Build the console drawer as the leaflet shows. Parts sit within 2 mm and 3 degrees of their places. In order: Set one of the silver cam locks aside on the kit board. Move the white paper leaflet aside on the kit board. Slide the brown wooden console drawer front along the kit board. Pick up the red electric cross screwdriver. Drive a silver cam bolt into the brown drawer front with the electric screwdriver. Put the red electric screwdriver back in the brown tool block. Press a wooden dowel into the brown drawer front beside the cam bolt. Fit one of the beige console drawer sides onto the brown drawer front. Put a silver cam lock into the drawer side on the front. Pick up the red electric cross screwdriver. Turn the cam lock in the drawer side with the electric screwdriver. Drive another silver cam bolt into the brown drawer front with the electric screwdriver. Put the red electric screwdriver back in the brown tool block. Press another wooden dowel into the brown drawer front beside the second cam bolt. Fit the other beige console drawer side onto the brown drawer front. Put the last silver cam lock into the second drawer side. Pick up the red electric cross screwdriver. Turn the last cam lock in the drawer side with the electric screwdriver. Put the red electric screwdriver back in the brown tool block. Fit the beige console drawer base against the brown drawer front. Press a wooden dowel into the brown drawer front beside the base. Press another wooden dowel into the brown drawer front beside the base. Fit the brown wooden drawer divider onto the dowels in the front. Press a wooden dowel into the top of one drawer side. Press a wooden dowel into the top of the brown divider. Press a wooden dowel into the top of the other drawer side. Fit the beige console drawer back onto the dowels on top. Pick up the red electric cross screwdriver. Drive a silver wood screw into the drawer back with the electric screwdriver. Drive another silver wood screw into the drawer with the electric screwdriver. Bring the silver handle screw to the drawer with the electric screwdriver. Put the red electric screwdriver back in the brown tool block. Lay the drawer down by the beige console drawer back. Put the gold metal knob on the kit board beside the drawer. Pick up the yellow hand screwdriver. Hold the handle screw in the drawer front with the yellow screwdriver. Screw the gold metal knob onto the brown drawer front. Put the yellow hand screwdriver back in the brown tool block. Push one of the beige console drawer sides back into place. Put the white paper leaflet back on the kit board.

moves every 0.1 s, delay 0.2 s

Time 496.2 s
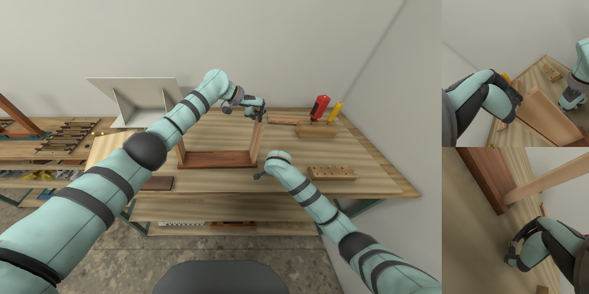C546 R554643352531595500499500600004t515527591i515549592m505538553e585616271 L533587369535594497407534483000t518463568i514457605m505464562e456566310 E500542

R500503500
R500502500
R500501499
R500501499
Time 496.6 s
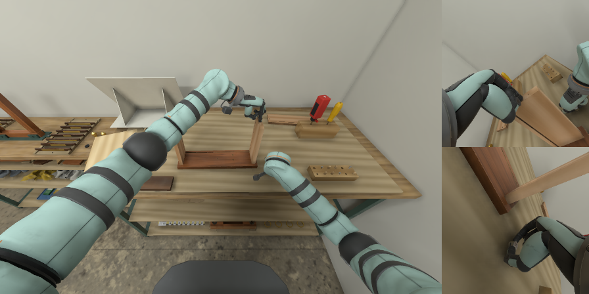C546 R554644352531595500499500600004t515527591i515549592m505538553e585616271 L533587369535594497407534483000t518463568i514457605m505464562e455566310 E500542

R500502500
hold
hold
Li500497500
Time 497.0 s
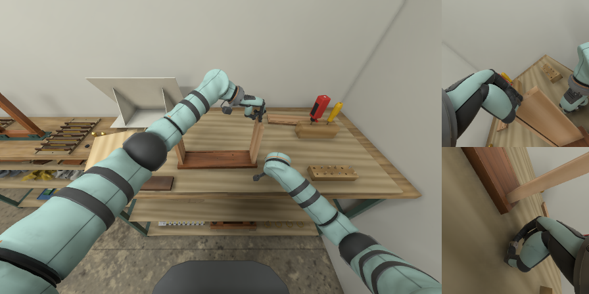C546 R554645352531595500499500600004t515527590i515548592m505538553e585616271 L533587369535594497407534483000t518463568i514457605m505464562e456566310 E500542

hold
Rt501504498i501496498
R500500499t500501500i500499500
Rt500499500i500501500 Li499497500
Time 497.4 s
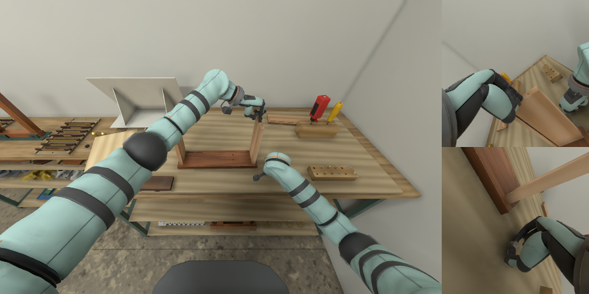C546 R554645352531595500499500600004t515526590i515548592m505538553e585616271 L533587369535594497407534483000t518463568i514457605m505464562e456566310 E500542

Rt500498500i500502500
Rt500498500i500503500
Rt500497500
Rt500496500i499505501
